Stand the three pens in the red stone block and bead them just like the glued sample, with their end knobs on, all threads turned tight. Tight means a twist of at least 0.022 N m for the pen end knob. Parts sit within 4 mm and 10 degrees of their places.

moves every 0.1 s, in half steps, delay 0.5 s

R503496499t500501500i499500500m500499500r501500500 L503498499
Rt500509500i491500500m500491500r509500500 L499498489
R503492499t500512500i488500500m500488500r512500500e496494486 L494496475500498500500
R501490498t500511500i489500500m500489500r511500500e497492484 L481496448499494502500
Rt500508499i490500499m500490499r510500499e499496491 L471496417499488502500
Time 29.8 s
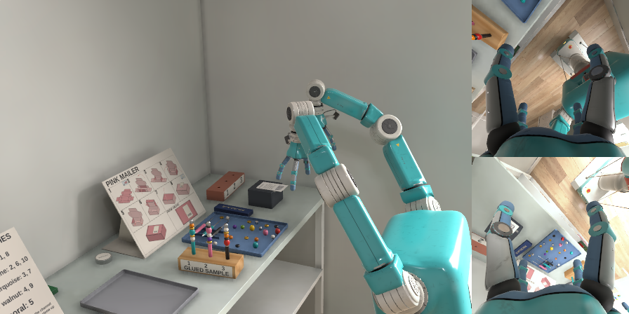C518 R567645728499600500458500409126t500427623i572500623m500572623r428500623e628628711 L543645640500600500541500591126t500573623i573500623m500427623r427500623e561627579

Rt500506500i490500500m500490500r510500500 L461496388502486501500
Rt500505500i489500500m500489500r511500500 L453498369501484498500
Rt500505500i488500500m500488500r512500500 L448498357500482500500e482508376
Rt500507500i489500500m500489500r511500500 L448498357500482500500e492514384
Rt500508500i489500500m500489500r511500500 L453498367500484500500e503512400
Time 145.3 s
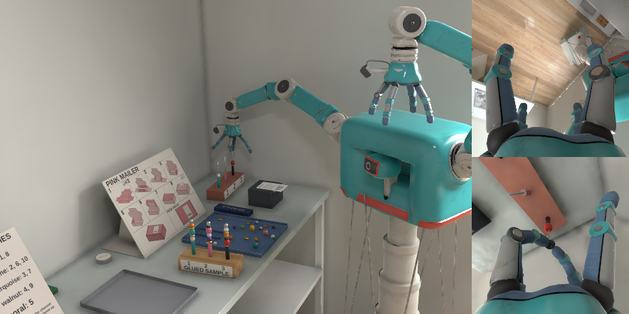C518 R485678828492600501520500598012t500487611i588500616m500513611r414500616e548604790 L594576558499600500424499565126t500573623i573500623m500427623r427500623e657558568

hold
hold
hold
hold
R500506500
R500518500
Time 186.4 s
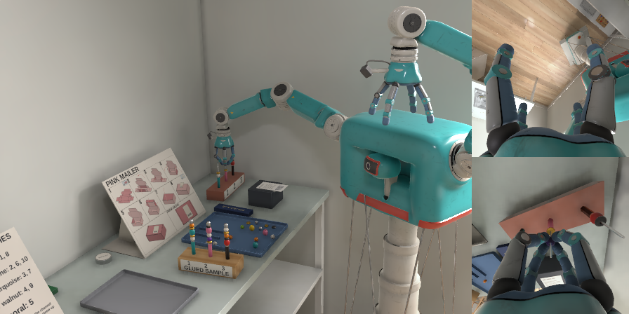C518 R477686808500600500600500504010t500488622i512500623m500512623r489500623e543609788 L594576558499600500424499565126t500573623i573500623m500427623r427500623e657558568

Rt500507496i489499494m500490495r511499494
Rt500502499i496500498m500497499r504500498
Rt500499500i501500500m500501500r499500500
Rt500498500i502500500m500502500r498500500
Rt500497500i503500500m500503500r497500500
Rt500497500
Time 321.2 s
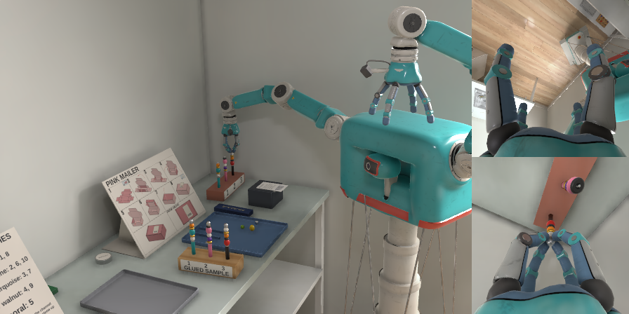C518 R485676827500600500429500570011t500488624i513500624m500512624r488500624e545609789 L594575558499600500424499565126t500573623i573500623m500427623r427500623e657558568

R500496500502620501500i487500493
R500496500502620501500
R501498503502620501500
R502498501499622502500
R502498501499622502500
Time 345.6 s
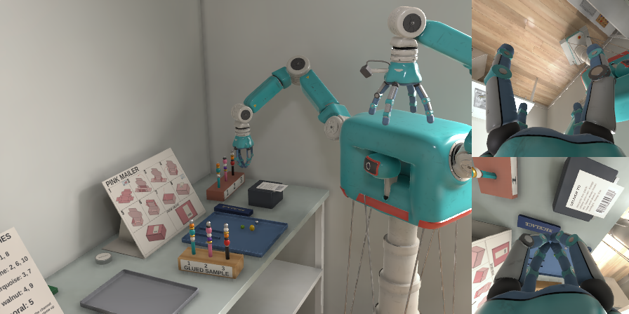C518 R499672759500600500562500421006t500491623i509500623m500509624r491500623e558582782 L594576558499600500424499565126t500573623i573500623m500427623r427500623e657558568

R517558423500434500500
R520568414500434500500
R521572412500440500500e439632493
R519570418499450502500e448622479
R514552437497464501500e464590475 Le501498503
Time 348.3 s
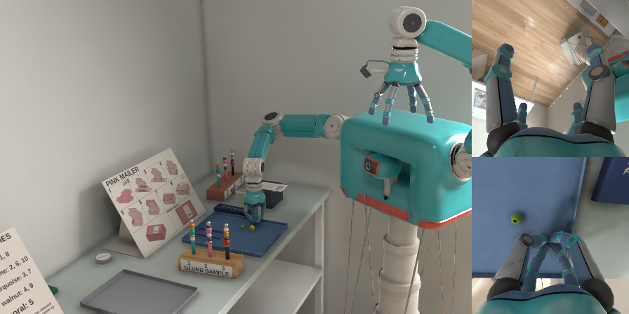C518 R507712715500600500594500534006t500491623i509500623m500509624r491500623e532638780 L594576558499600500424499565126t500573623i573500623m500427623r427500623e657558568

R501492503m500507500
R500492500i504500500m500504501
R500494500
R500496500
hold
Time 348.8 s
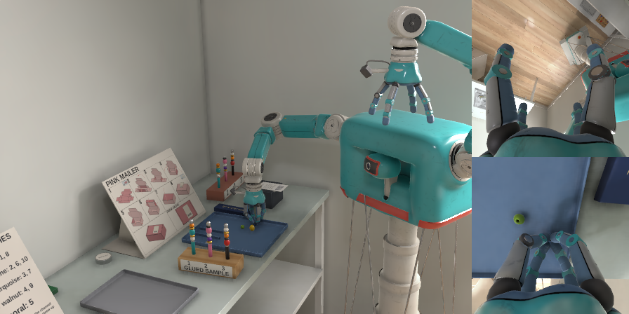C518 R507712714500600500594500534007t500490623i510500623m500510623r490500623e531638779 L594576558499600500424499565126t500573623i573500623m500427623r427500623e657558568

hold
R503504503
R503512503
R503516503
R502512501t500505500i496500500m500495500r505500500
R502506501t500506500r506500500
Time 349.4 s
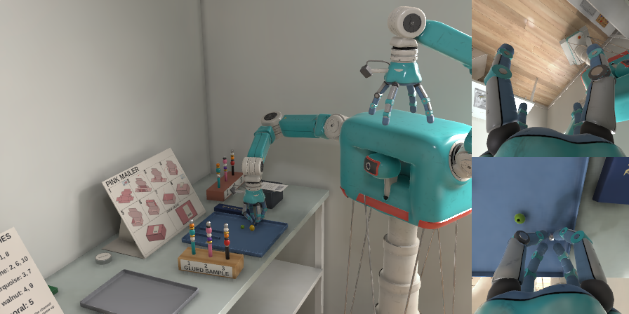C518 R507712714500600500594500534018t500485623i516500623m500516623r485500623e532638779 L594576558499600500424499565126t500573623i573500623m500427623r427500623e657558568

Rt500506500i495500500m500494500
Rt500506499i495500500m500494499r506500499
Rt500502499i499500500m500497499r503500499
Rt500505497i494500497m500492496r508500496
Rt500508495i489500493m500488493r512500493
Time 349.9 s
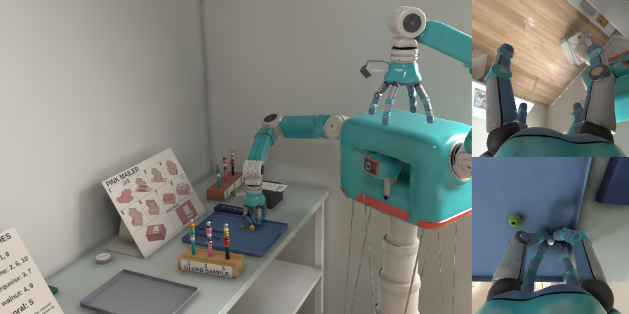C518 R507715714500600500594500534014t500487624i514500623m500514624r486500624e532639779 L594576558499600500424499565126t500573623i573500623m500427623r427500623e657558568

Ri490500494r511500494
hold
hold
hold
hold
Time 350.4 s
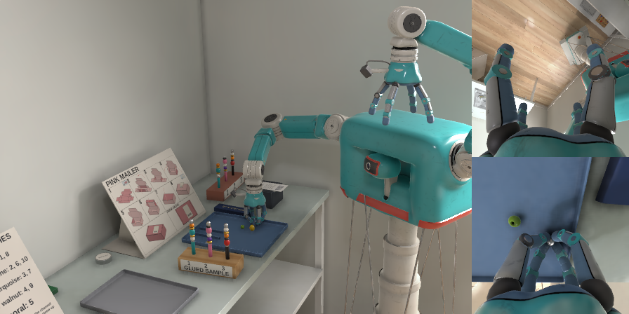C518 R507715715500600500594500534009t500490624i512500623m500512624r490500624e532639779 L594576558499600500424499565126t500573623i573500623m500427623r427500623e657558568

hold
hold
hold
hold
hold
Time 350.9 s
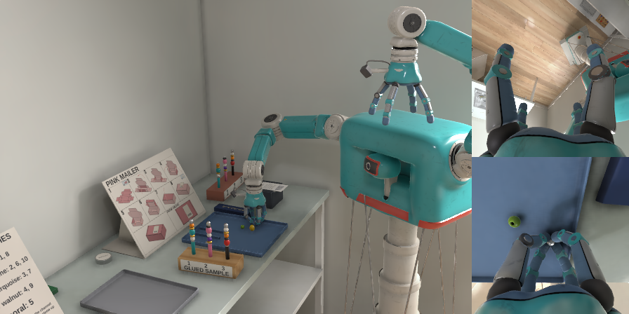C518 R507715715500600500594500534008t500490623i511500623m500511623r490500623e532640779 L594576558499600500424499565126t500573623i573500623m500427623r427500623e657558568

hold
R500482500
R499462502500498500500
R497434508500494500500
R494412519500486500500
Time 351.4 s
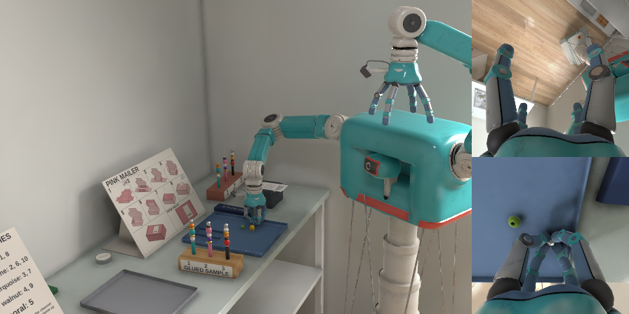C518 R507715715500600500594500534008t500490623i511500623m500511623r490500623e532640779 L594576558499600500424499565126t500573623i573500623m500427623r427500623e657558568

R484402549500468500500
R476404579500450500500
R471412594500438500500
R469418593498434499500
R470428591498432499500
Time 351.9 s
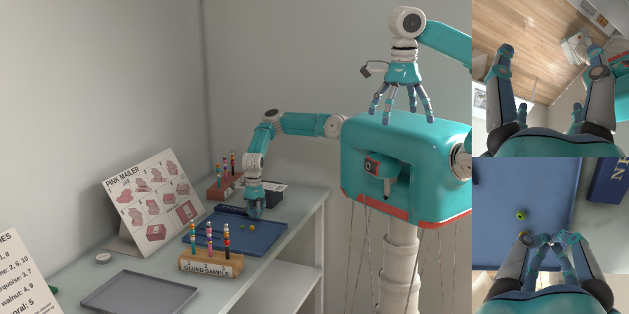C518 R507705716500600500593500537008t500490623i511500623m500511623r490500623e532634781 L594576558499600500424499565126t500573623i573500623m500427623r427500623e657558568

R471440589500432500500
R472454585500432500500
R472462584500430500500
R473470582500430500500
R473476582500430500500
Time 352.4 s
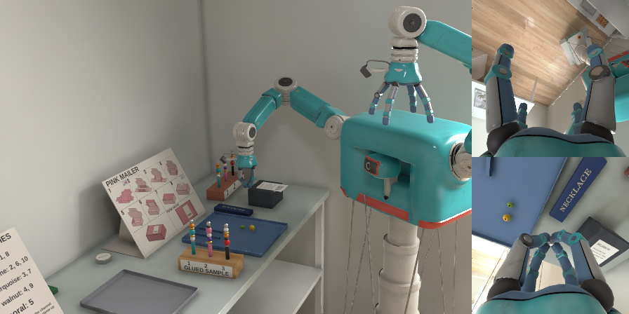C518 R500681737500600499563500578008t500490623i511500623m500511623r490500623e544603786 L594575558499600500424499565126t500573623i573500623m500427623r427500623e657558568

R475484582500430500500
R475488582500430500500
R475492582500430500500
R472494585500430500500
R469496593502432501500
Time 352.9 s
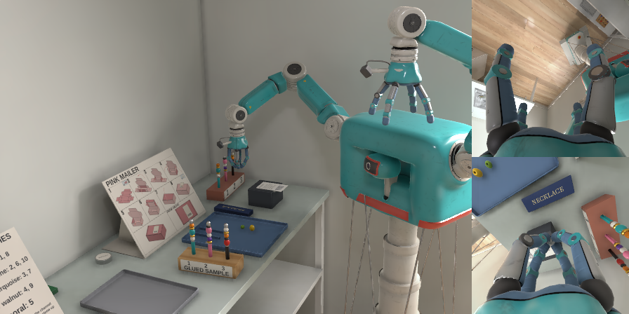C518 R493671760500600500505500600008t500490623i511500623m500511623r490500623e554589785 L594576558499600500424499565126t500573623i573500623m500427623r427500623e657558568

R466498603502432501500
R465498606500436500500
R466498603500442500500
R474498578500458500500
R486498550502474501500
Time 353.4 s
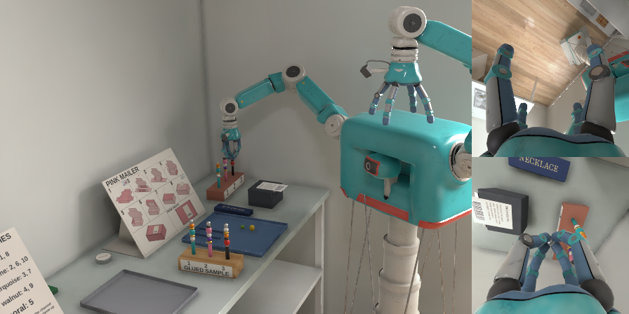C518 R485669783500600500444501583008t500490623i511500623m500511623r490500623e554591787 L594576558499600500424499565126t500573623i573500623m500427623r427500623e657558568

R494496525502488501500
R499496508502496501500
hold
hold
hold
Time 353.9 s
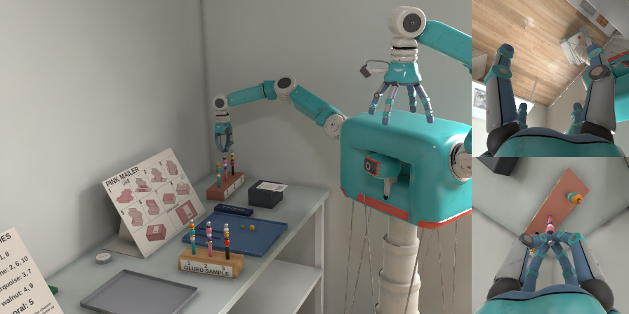C518 R477669807501600499412501547008t500490623i511500623m500511623r490500623e546603788 L594575558499600500424499565126t500573623i573500623m500427623r427500623e657558568

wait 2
R500512500
R503526499
R503528497
R503520499499504502500
R502514501499522502500
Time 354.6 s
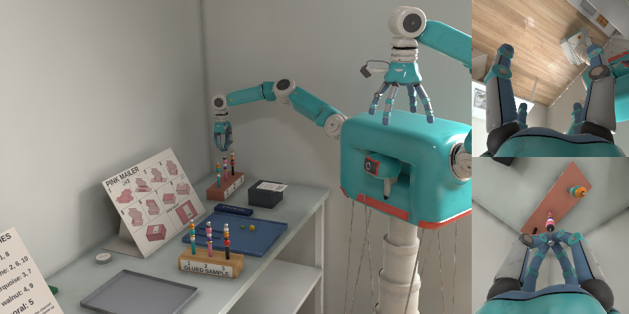C518 R477669809501600501410500544008t500490623i511500623m500511623r490500623e545605788 L594576558499600500424499565126t500573623i573500623m500427623r427500623e657558568

R502510501500540500500
R502506501500532500500
R500500500500512500500
hold
hold
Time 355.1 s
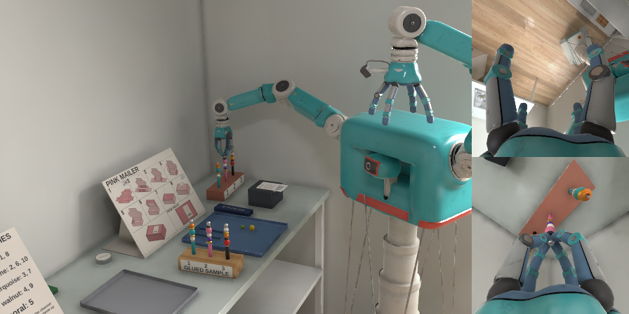C518 R477675809500600500412500547008t500490623i511500623m500511623r490500623e545606788 L594576558499600500424499565126t500573623i573500623m500427623r427500623e657558568

hold
R502490501
R502482501
R499484502
hold
hold
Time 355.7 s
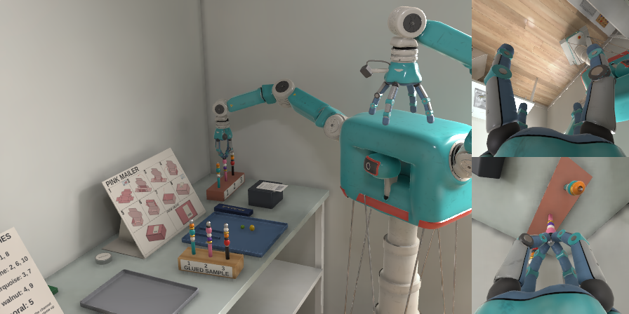C518 R477676809500600500421500562008t500490623i511500623m500511623r490500623e545606788 L594576558499600500424499565126t500573623i573500623m500427623r427500623e657558568

hold
hold
hold
hold
R502500501500548500500
R502504501500596500500
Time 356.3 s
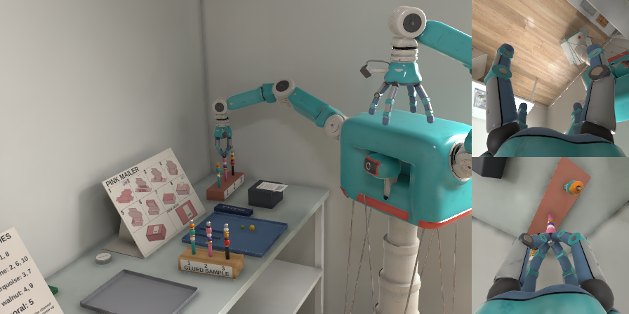C518 R477674809500600500421500562008t500490623i511500623m500511623r490500623e545606788 L594575558499600500424499565126t500573623i573500623m500427623r427500623e657558568

R500506500500614500500
R500504500500616500500
R500504500502616501500
R502504501502616501500
R502502501502616501500
R502498501500616500500
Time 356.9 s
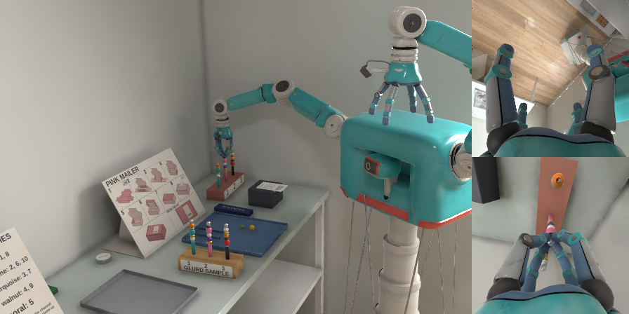C518 R477675809500600500456500590008t500490623i511500623m500511623r490500623e545606788 L594576558499600500424499565126t500573623i573500623m500427623r427500623e657558568

R502500501500616500500
R501500503502616501500
R500498500502616501500
R500498500500616500500
R499500502500616500500
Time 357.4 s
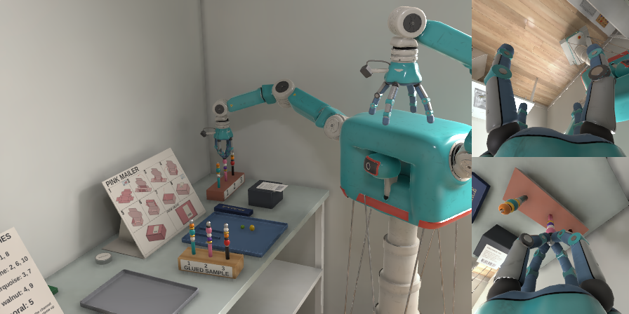C518 R477676809500600500558500581008t500490623i511500623m500511623r490500623e545606788 L594576558499600500424499565126t500573623i573500623m500427623r427500623e657558568

R502500501502616501500
R502498501502616501500
R502498501500616500500i491499496m501490495r511499494
R500500500500616500500
R500500500500616500500
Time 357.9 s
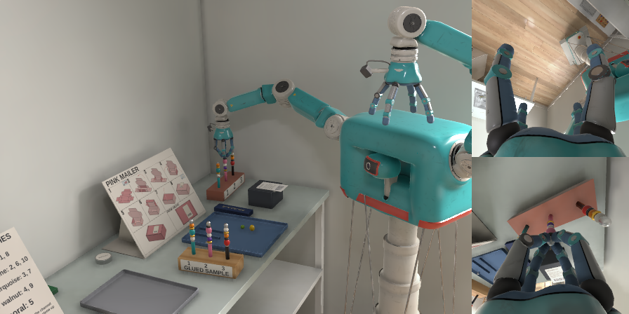C518 R477676809500600500599500487008t500490623i511500623m500511623r490500623e545606788 L594576558499600500424499565126t500573623i573500623m500427623r427500623e657558568

R500498500502616501500
R500498500502616501500
R502500501500616500500
R502500501500616500500
R499498502500616500500
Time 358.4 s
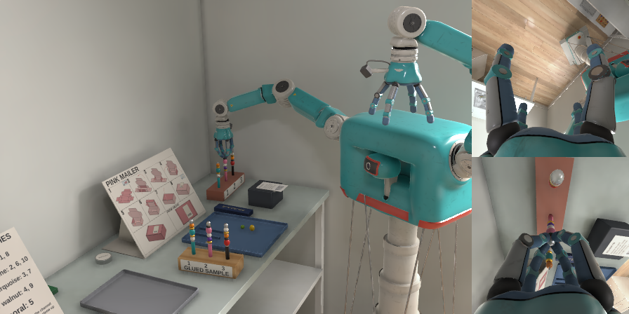C518 R477676809500600500536500407008t500490623i512500623m500511623r490500623e545606788 L594576558499600500424499565126t500573623i573500623m500427623r427500623e657558568

R499498502500616500500
R500500500500616500500
R502498501502608501500
R502498501502568501500
R500498500500524500500
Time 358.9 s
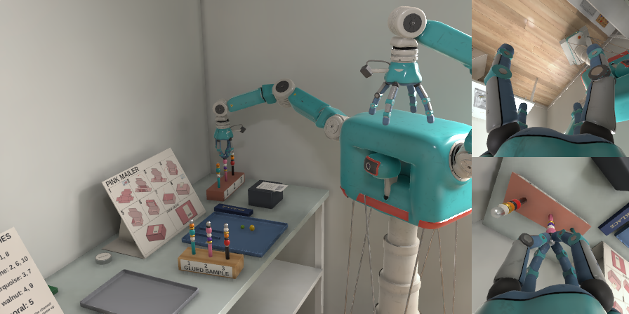C518 R477676809500600500435500424008t500490623i512500623m500511623r490500623e545606788 L594576558499600500424499565126t500573623i573500623m500427623r427500623e657558568

Ri490499495m501490495r510499494
hold
Rt500505497i493499496m501492496r508499496
Rt500502499i497500499m500497499r503500499
R502498501500496500500t500499500i501500500m500501500r499500500
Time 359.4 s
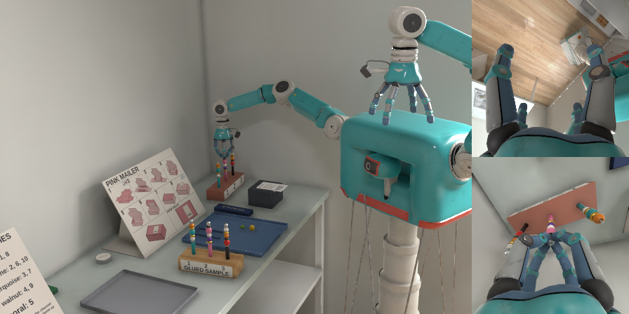C518 R477676809500600501400500498008t500490623i512500623m500511623r490500623e545606788 L594576558499600500424499565126t500573623i573500623m500427623r427500623e657558568

Rt500498500i502500500m500502500r498500500
R501500503500488500500t500497500i503500500m500503500r497500500
R499500502500448500500t500496500i504500500m500504500r496500500
R500498500500406500500m500503500
R502496501498386499500i501500500m500501500r497500500
R502496501498382499500
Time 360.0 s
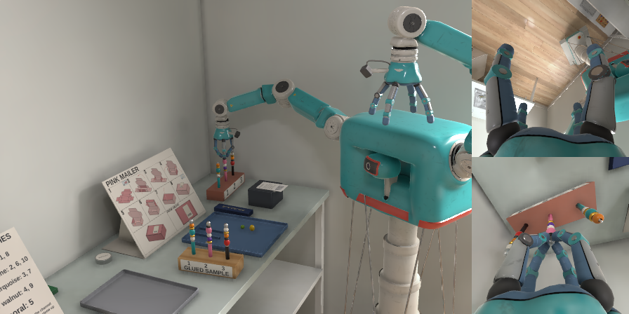C518 R477676808500600500400500496010t500489624i513500623m500513624r489500624e545606788 L594576558499600500424499565126t500573623i573500623m500427623r427500623e657558568

R500498500500382500500
R500498500500382500500
R502498501498382499500
R502498501498380499500
R500498500500380500500
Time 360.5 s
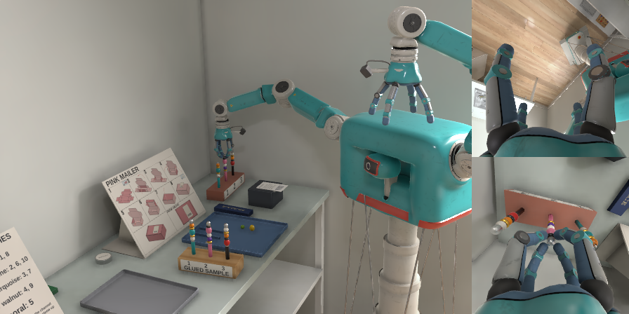C518 R477676809500600500426500433018t500485623i516500623m500516624r485500623e545606788 L594576558499600500424499565126t500573623i573500623m500427623r427500623e657558568

R500498500500382500500
R502498501498382499500
R502498501498382499500
R500498500499382502500
R500498500499382502500
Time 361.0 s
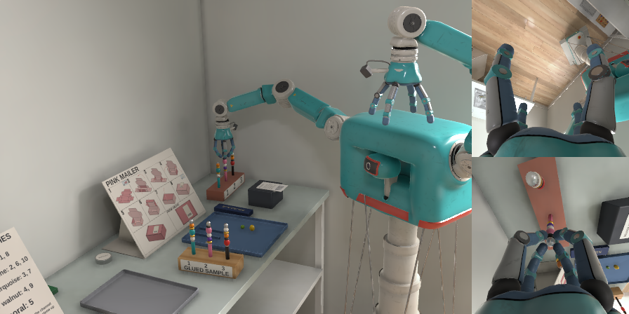C518 R477676809500600500526500403018t500485623i516500623m500516624r484500623e545606788 L594575558499600500424499565126t500573623i573500623m500427623r427500623e657558568

R502498501500382500500
R500498500498380499500
R500498500498380499500
R499498502500382500500
R501496503500382500500
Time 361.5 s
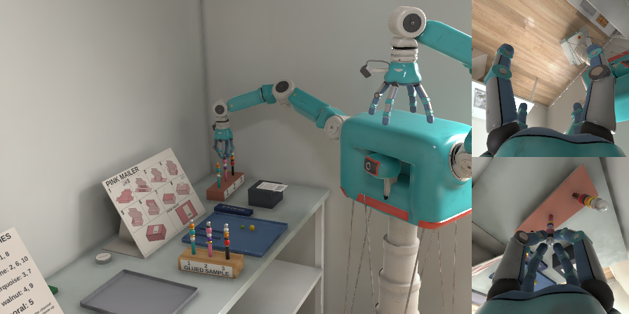C518 R477676808500600500598500479018t500485623i516500623m500516624r484500623e545606788 L594575558499600500424499565126t500573623i573500623m500427623r427500623e657558568

R502496501498382499500
R502498501498382499500
R502500501500382500500
R500498500500382500500
R500496500500380500500
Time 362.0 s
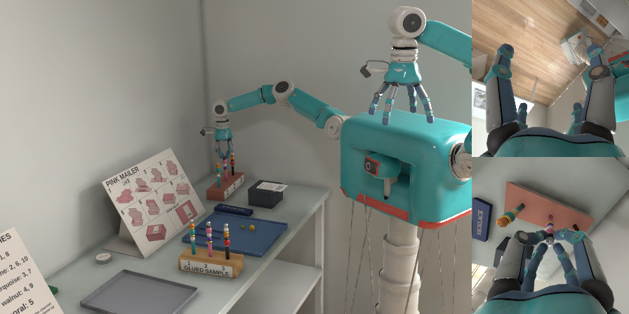C518 R477676809500600500563500578018t500485623i516500623m500516624r484500623e545607788 L594576558499600500424499565126t500573623i573500623m500427623r427500623e657558568

R502498501498380499500
R502498501498388499500t500505500i496500500m500495500r505500500
R502498501500426500500t500506500i495500500m500494500
Rt500506500i495500500m500494500r506500500
R500498500500538500500t500506499i495500500r506500499
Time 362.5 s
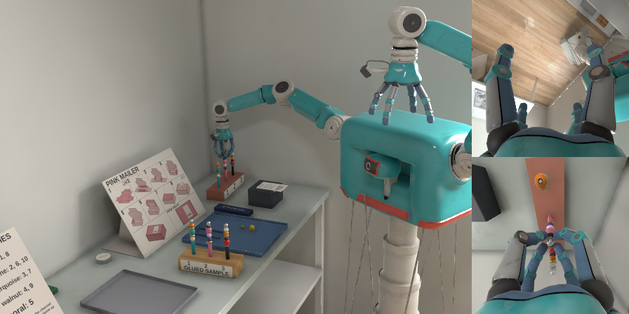C518 R477676808500600500459500591018t500485623i516500623m500516624r484500623e545607788 L594576558499600500424499565126t500573623i573500623m500427623r427500623e657558568

R499498502500592500500t500501499i499500500m500499499
R499498502500616500500t500505497i494500497m500491496r506500497
R502498501500620500500t500508495i489500493m500486492r510500494
R503498499502620501500t500511494i485500491m500483490r514500491
R502498501502620501500i486500492m500484491r513500492
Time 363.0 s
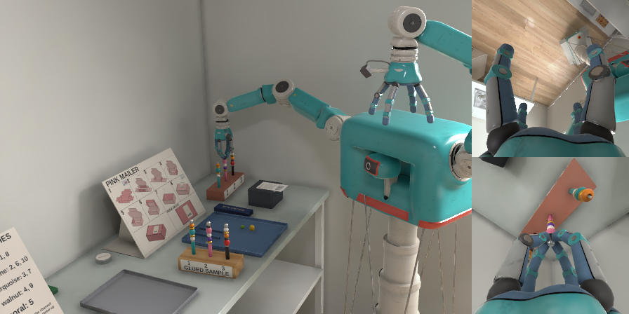C518 R477676808500600500413500550010t500489624i512500624m500512625r488500624e545606788 L594576558499600500424499565126t500573623i573500623m500427623r427500623e657558568

R500496500500620500500i487500493m500485492
R500496500500620500500
R500498500502620501500
R502498501502620501500
R502498501502620501500
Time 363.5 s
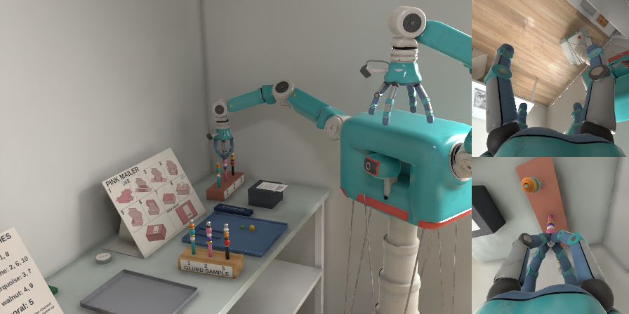C518 R477676808500600500502500600007t500490623i511500623m500511623r490500623e545607788 L594575558499600500424499565126t500573623i573500623m500427623r427500623e657558568

R501498503500622500500
R500496500500622500500
R500498500502620501500
R500498500502620501500
R502496501502620501500
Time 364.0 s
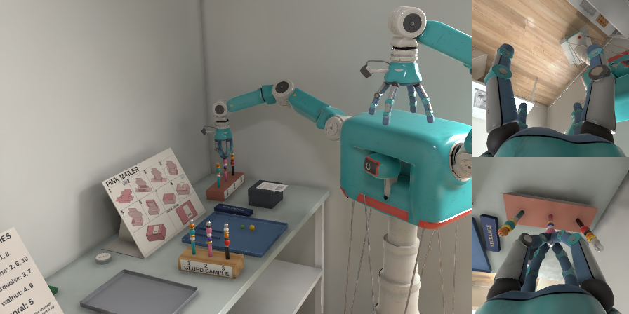C518 R477676808500600500591500542007t500490623i511500623m500511624r490500623e545607788 L594576558499600500424499565126t500573623i573500623m500427623r427500623e657558568

R502498501500620500500
R502498501500620500500
R500496500502620501500
R500496500502620501500
R500498500500622500500
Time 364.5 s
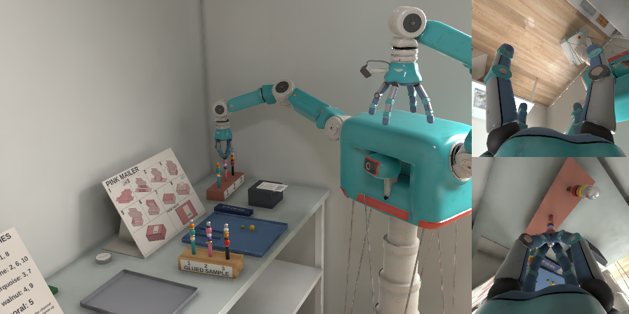C518 R477676809500600500577500437007t500490623i511500623m500511624r490500623e545607788 L594576558499600500424499565126t500573623i573500623m500427623r427500623e657558568

R502498501500622500500
R502498501502620501500
R502498501502620501500
R500496500500620500500
R500498500500612500500
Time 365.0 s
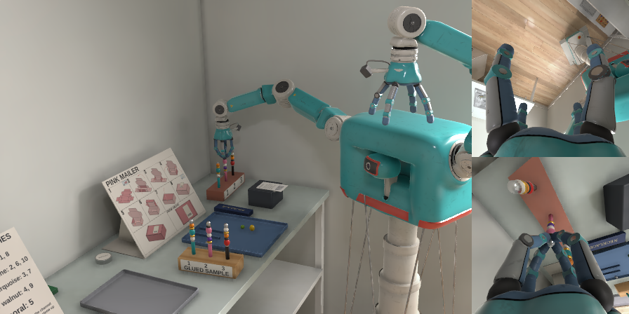C518 R477676808500600500477500403007t500490623i511500623m500511624r490500623e545606788 L594576558499600500424499565126t500573623i573500623m500427623r427500623e657558568

R500498500500570500500
R502498501500526500500
hold
hold
R500496500500498500500t500508496i490500495m500488494r509500495
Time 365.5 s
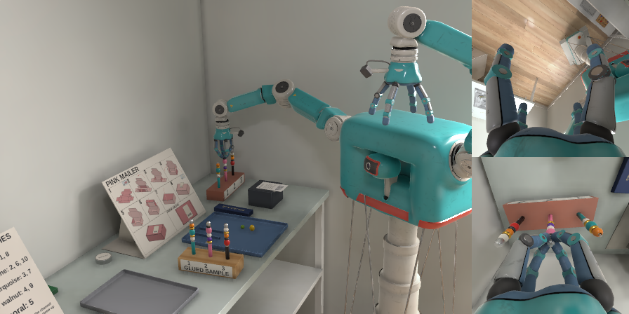C518 R477676808500600500403500477007t500490623i511500623m500511624r490500623e545607788 L594576558499600500424499565126t500573623i573500623m500427623r427500623e657558568

R500496500500496500500t500503499i497500499m500496499r503500499
R502498501500496500500t500499500i501500500m500501500r499500500
R502498501500488500500t500498500i502500500m500502500r498500500
R502498501500448500500t500497499i503500499m500503499r497500499
R500498500500406500500t500496499i504500499m500504499r496500499
R500498500500386500500t500497500i503500500r497500500
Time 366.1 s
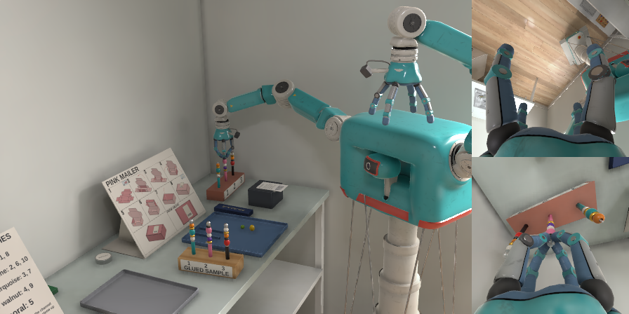C518 R477676808501600500400501498008t500490623i511500623m500511624r490500623e544607788 L594576558499600500424499565126t500573623i573500623m500427623r427500623e657558568

R502498501498382499500i501500500m500502500
R501496503498382499500t500499500
R501498503498382499500
R500498500500380500500i500500501
R500498500500380500500
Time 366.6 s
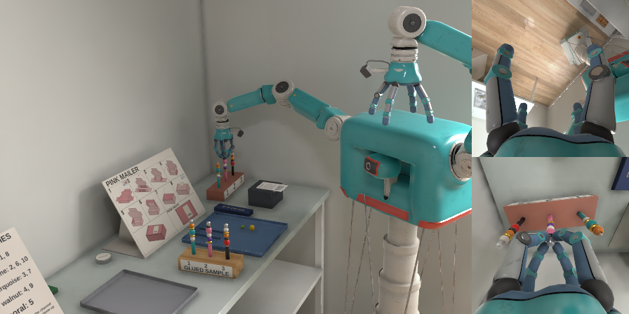C518 R477676808500600501408501461014t500487623i514500622m500514623r487500623e545607788 L594576558499600500424499565126t500573623i573500623m500427623r427500623e657558568

R502498501498382499500m500499500
R502498501498382499500
R500498500499382502500
R500496500499382502500
R502496501500382500500
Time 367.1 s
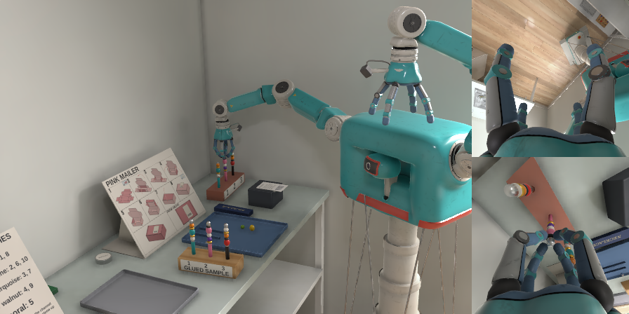C518 R477676809500600500493500400018t500485623i516500623m500516623r485500623e545607788 L594576558499600500424499565126t500573623i573500623m500427623r427500623e657558568

R502498501498382499500
R502498501498380499500
R500498500500380500500
R500498500500382500500
R500498500500382500500
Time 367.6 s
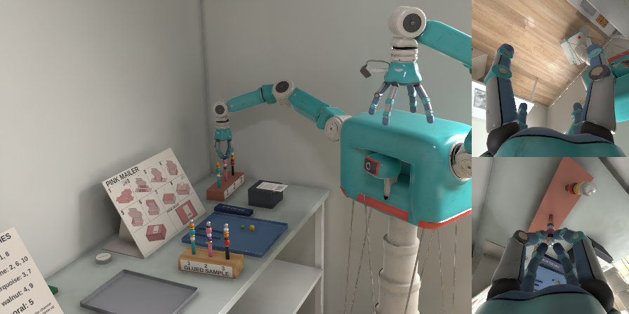C518 R477676808499600500586500449018t500485623i516500624m500516623r485500623e545606788 L594576558499600500424499565126t500573623i573500623m500427623r427500623e657558568

R501498503498382499500
R501498503498382499500
R502498501500382500500
R500498500500380500500
R500496500498380499500
